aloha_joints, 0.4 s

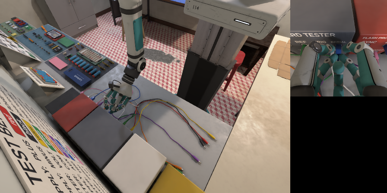R joints 23 72 108 -29 -52 144, 615 -125 100, 78 9 -62, -42 -65 -63, 22, tips 0 -29 147, 27 -9 146, 6 5 147, 12 -17 93, -7 -5 147. Torso joints 940. Base. Camera 733 250 669, -40 -45 -80, -72 70 -3
[0.393, 1.251, 1.890, -0.513, -0.904, 2.507, 0.14, 0.000, -0.029, 0.147, 0.027, -0.009, 0.146, 0.006, 0.005, 0.147, 0.012, -0.017, 0.093, -0.007, -0.005, 0.147, 0.940, 0.000, 0.000, 0.000]

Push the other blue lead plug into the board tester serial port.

[0.395, 1.248, 1.895, -0.514, -0.906, 2.505, 0.13, 0.000, -0.029, 0.147, 0.027, -0.009, 0.146, 0.005, 0.000, 0.144, 0.012, -0.017, 0.093, -0.004, -0.003, 0.145, 0.940, 0.000, 0.000, 0.000]
